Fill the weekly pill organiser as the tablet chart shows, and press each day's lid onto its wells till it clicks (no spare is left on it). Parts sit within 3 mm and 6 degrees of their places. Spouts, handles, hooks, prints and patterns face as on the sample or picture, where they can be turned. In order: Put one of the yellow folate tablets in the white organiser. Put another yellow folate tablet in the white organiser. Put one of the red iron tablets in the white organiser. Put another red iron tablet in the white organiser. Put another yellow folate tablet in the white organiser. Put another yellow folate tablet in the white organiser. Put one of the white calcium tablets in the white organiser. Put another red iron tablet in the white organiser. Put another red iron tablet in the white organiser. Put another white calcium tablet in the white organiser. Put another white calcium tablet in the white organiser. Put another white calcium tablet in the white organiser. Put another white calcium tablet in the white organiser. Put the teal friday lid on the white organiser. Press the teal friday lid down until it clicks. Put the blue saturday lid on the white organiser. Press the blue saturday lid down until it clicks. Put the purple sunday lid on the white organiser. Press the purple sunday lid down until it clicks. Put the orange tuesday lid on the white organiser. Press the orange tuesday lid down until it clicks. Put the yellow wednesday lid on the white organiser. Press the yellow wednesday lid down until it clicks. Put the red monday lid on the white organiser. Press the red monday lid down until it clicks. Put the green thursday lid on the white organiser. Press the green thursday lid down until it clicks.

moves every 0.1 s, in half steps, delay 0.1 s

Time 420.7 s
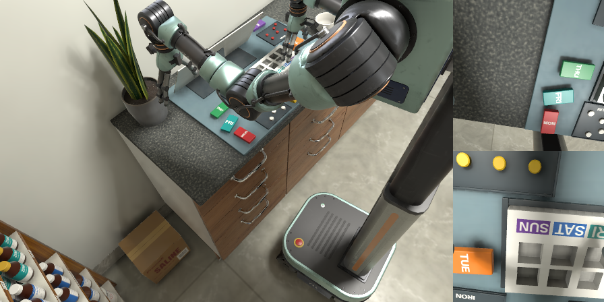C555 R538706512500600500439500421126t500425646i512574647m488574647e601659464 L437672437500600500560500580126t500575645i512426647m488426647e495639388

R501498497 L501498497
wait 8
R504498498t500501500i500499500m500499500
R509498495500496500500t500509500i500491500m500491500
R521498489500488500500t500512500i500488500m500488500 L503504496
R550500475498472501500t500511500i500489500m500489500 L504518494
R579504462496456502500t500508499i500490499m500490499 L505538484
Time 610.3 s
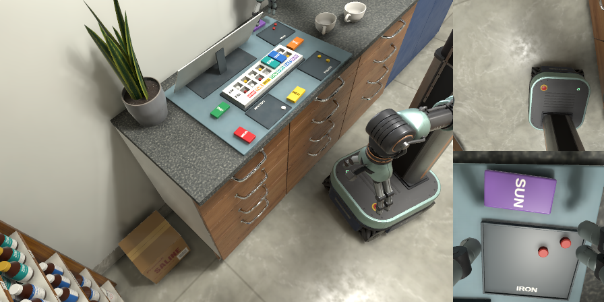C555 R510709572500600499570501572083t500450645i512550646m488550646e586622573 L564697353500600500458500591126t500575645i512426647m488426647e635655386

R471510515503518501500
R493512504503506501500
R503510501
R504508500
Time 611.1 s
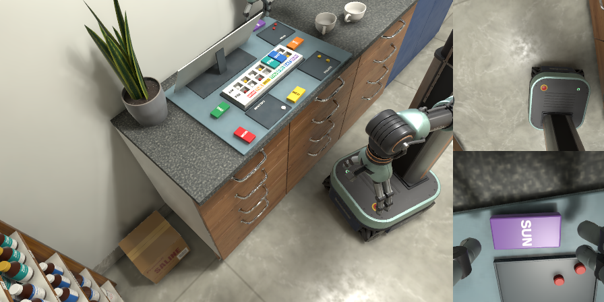C555 R503713576500600500578500562083t500450645i512550646m488550646e578629563 L564697353500600500458500591126t500575645i512426647m488426647e635655386

hold
hold
R505496497
R505496497
hold
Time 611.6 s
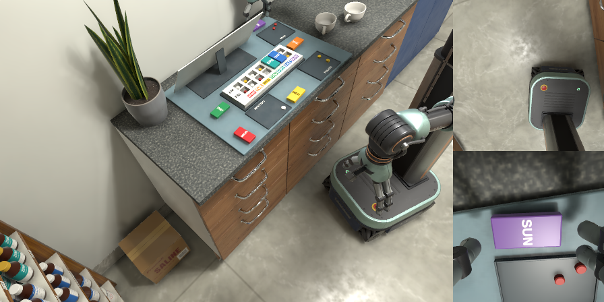C555 R504713575500600500578500562083t500450645i512550646m488550646e579629564 L564697353500600500458500591126t500575645i512426647m488426647e635655386

hold
R504502500
R503508501500502500500
R503520501
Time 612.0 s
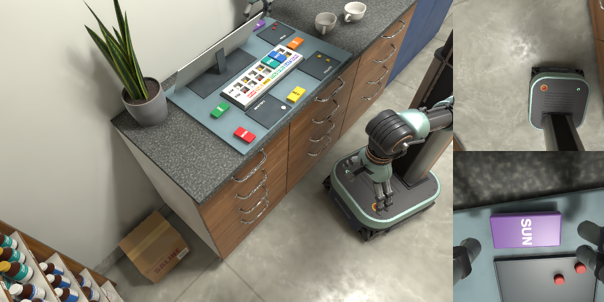C555 R504713575500600500578500562083t500450645i512550646m488550646e579629564 L564697353500600500458500591126t500575645i512426647m488426647e635655386

R502528499
R504528498
R504520498
R504510500
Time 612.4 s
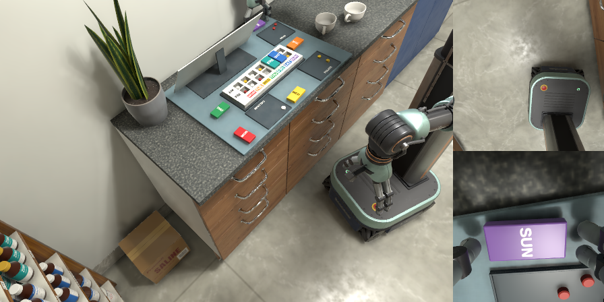C555 R504719576500600500579500562083t500450645i512550646m488550646e577631560 L564697353500600500458500591126t500575645i512426647m488426647e635655386

Rt500505500i500496500m500495500
Ri500495500m500494500
R502496499i500495500
Rt500502500i500495500m500495500
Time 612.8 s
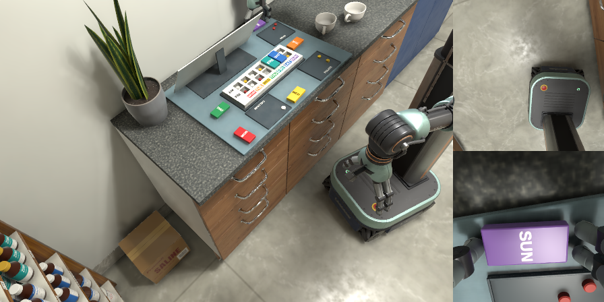C555 R504720576500600500579500562075t500453645i512546646m488546646e576632559 L564697353500600500458500591126t500575645i512426647m488426647e635655386

Ri500495500m500495500
Rt500502500i500495500m500495500
Rt500503500i500495500m500495500
Rt500500501i500495500m500500501
Rt500505500i500497500m500497500
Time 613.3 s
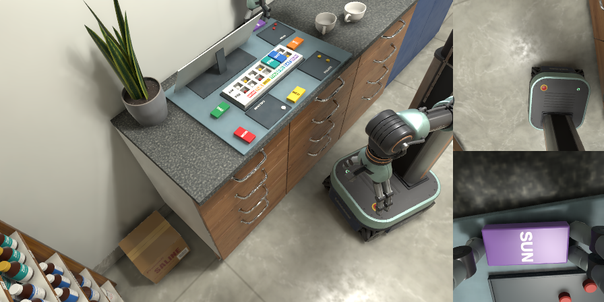C555 R504720576500600500579500562070t500454646i512541647m488541647e576632559 L564697353500600500458500591126t500575645i512426647m488426647e635655386

Rt500511499i500494499m500493499
Rt500516498i500491499m500489499
R504490498i500490499
R504480498t500515499i500488499m500488499
R504462500
R505446497
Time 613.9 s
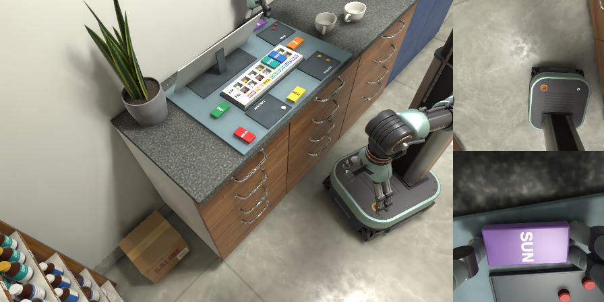C555 R504719576500600500579500562067t500456645i512540646m488540647e577631560 L564697353500600500458500591126t500575645i512426647m488426647e635655386

R513446491500492500500
R527458477500482500500
R551474454500464500500
R576488432500446500500
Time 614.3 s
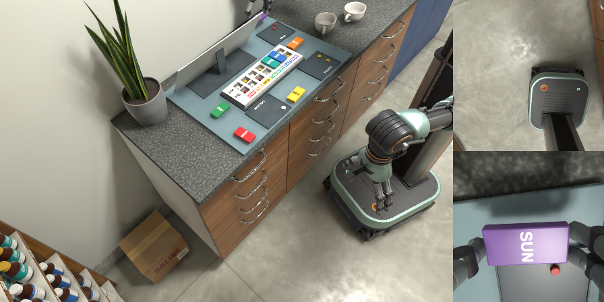C555 R506709574500600500575500566067t500456646i512540646m488540647e582626568 L564697353500600500458500591126t500575645i512426647m488426647e635655386

R595496413500430500500
R601498404498424501500
R594498398497418499500
R578498397499416498500
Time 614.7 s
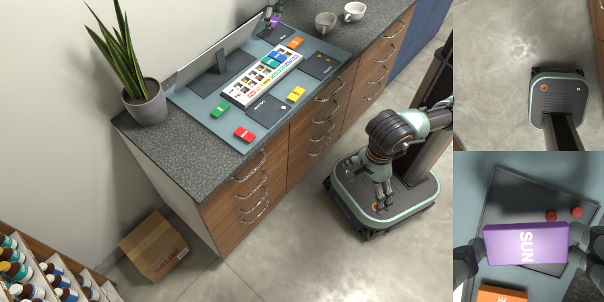C555 R522708558499600501539500592067t500456646i512540646m488540647e590612579 L564697353500600500458500591126t500575645i512426647m488426647e635655386

R557498401499416498500
R541498405497416499500
R515496410498416501500
R489496412500416500500
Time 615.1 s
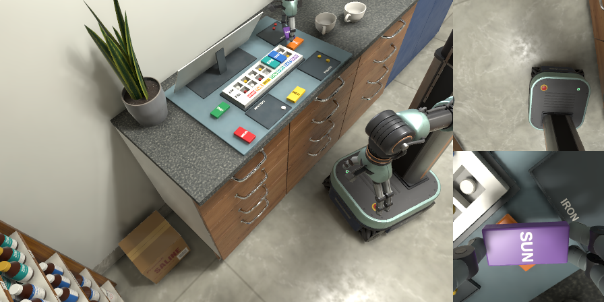C555 R535708538500600500481500598067t500456646i512540646m488540647e595617579 L564697353500600500458500591126t500575645i512426647m488426647e634655386

R466498425500428500500
R458502445500444500500
R468508467500464500500
R486514485500484500500
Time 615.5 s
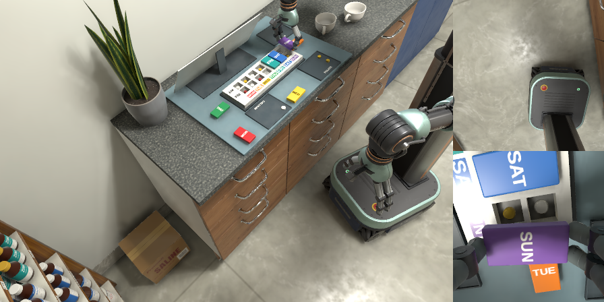C555 R530708522500600500435500576067t500456646i512540646m488540647e598639563 L564697353500600500458500591126t500575645i512426647m488426647e634655386

R497514499
R504510503501500502500
hold
hold
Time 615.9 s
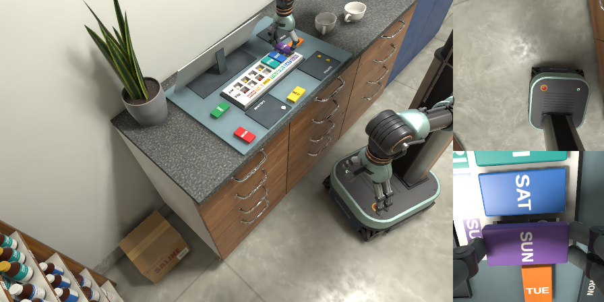C555 R527711521500600500430500571067t500456646i512540646m488540647e597644558 L564697353500600500458500591126t500575645i512426647m488426647e635655386

hold
hold
R502498499
hold
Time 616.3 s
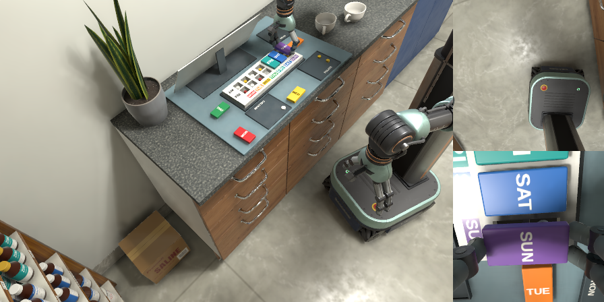C555 R528712521500600500430500571067t500456646i512540646m488540647e597644558 L564697353500600500458500591126t500575645i512426647m488426647e635655386

R502502499500498500500
R502506499
R502514499500498500500
R502516499
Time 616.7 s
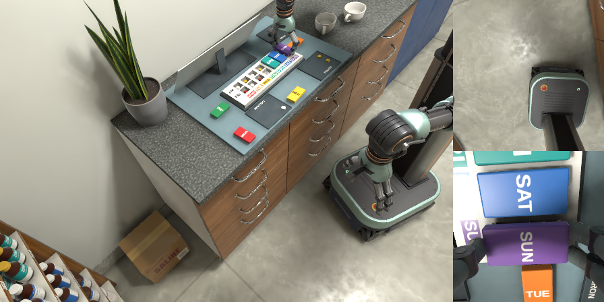C555 R527713521500600500429500571067t500456646i512540646m488540647e597645557 L564697353500600500458500591126t500575645i512426647m488426647e635655386

R502512499
R502506499
hold
hold
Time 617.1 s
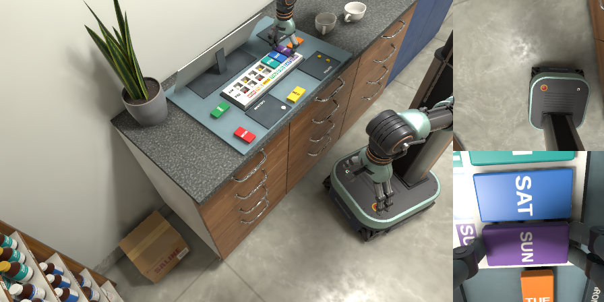C555 R527715520500600500429500570067t500456646i512540646m488540647e598646556 L564697353500600500458500591126t500575645i512426647m488426647e635655386

hold
Rt500508500i500494500m500494500
Rt500501500i500499500m500499500
Rt500499500i500501500m500501500
Rt500498500i500503500m500503500
Rt500497500i500504500m500504500
Rt500497500
Rt500498500i500504500m500504500
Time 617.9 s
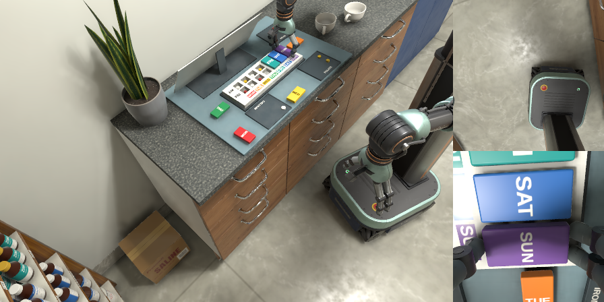C555 R527715520500600500429499570072t500453646i512542646m488542646e598646556 L564697353500600500458500591126t500575645i512426647m488426647e634655386

Rt500501500
Rt500501500
Ri500503501m500503501
R501498502i500503501m500503501
R502492504m500503501
R503482501i500502500
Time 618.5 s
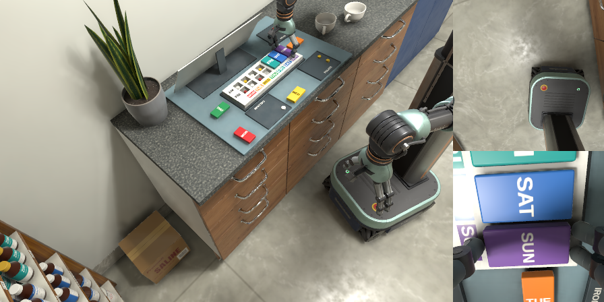C555 R527715520500600500429499570076t500452646i512545647m488545647e598646556 L564697353500600500458500591126t500575645i512426647m488426647e634655386

R504470498m500501500
R514468488i500500499
R531478473499500498500i500499500
R542490463496500497500m500499500
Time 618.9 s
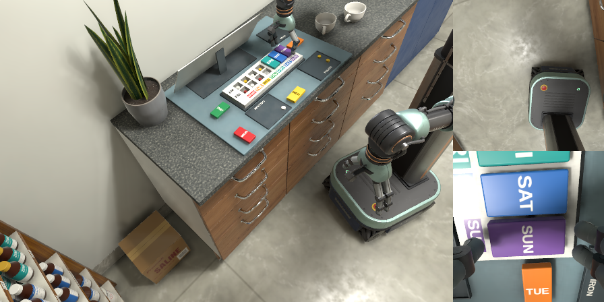C555 R528710520500600500429500570077t500453646i512547647m488547647e597644558 L564697353500600500458500591126t500575645i512426647m488426647e635655386

R543498460495500496500
R532506470
R517516485
R507524496
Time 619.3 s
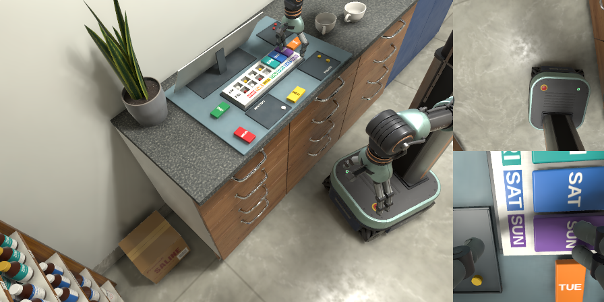C555 R535710512502600498429503570076t500453646i512546647m488546647e602647556 L564697353500600500458500591126t500575645i512426647m488426647e635655386

R502530499
R503536501i500501500m500501500
R503536501
R501534502
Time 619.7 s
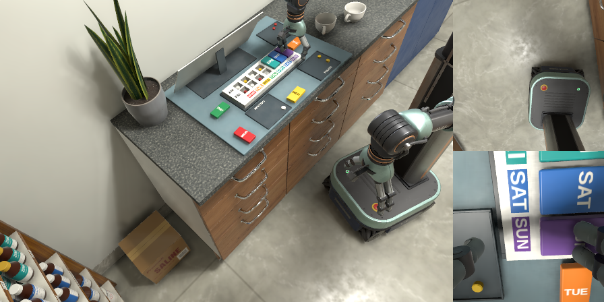C555 R536712512499600500429499571077t500453646i512546646m488547646e604649553 L565697353500600500458500591126t500575645i512426647m488426647e634655386

Ri500500502
R499532503m500499503
R501532502490500489500
Ri500500503
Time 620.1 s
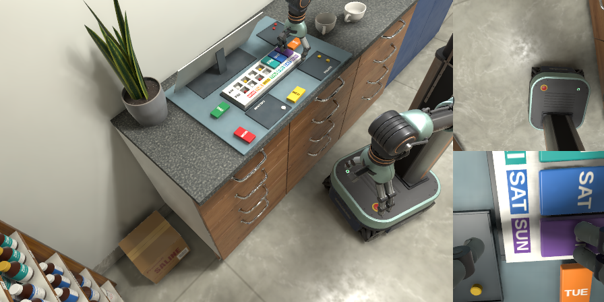C555 R536713512498600502430497571077t500453646i512546645m488547645e604650552 L565697353500600500458500591126t500575645i512426647m488426647e634655386

Rm500499503
R500528504i500499503
R500518504
R500504504m500498503
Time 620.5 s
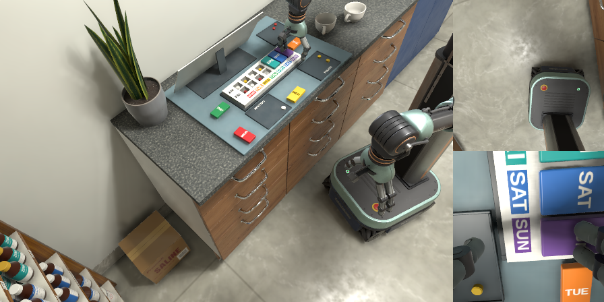C555 R536712512498600502430497571077t500453646i512547646m488547646e604650552 L565697353500600500458500591126t500575645i512426647m488426647e634655386

R499490503
R501482502
R503484501
R505488502t500507500i500496499m500497499
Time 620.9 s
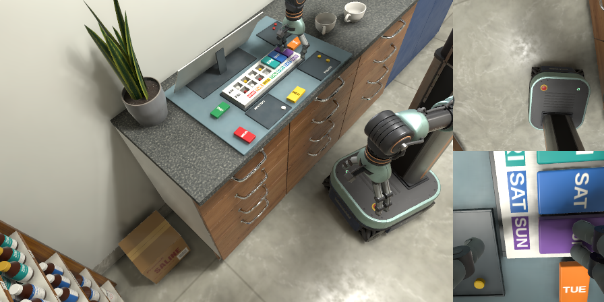C555 R535710512502600498430502571076t500453646i512546648m488545649e602648555 L563697353500600500458500591126t500575645i512426647m488426647e634655386

R506494504t500511500i500493498m500494498
R506496517500500500500t500510500i500492499m500494498
R511498544501498502500t500504500i500489499m500490499
R515498573t500505500i500495500m500495500
